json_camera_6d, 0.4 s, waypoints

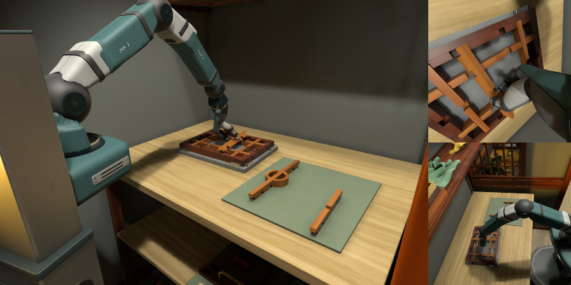R 84 -14 1133, 74 63 23, -58 43 68, 2, tips 16 34 124, 16 57 125, 6 45 62. Base. Camera 452, -3 -93 -36
{"arm": {"position": [0.084, -0.014, 1.133], "rotation": [-0.329, 0.644, -0.690, -0.585, 0.435, 0.685], "gripper": 0.002, "thumb": [0.016, 0.034, 0.124], "index": [0.016, 0.057, 0.125], "middle": [0.006, 0.045, 0.062]}, "base": [0.000, 0.000, 0.000]}

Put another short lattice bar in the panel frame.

{"arm": {"position": [0.085, -0.010, 1.136], "rotation": [-0.329, 0.646, -0.689, -0.584, 0.434, 0.686], "gripper": 0.000, "thumb": [0.017, 0.050, 0.118], "index": [0.019, 0.041, 0.119], "middle": [0.006, 0.045, 0.062]}, "base": [0.000, 0.000, 0.000]}
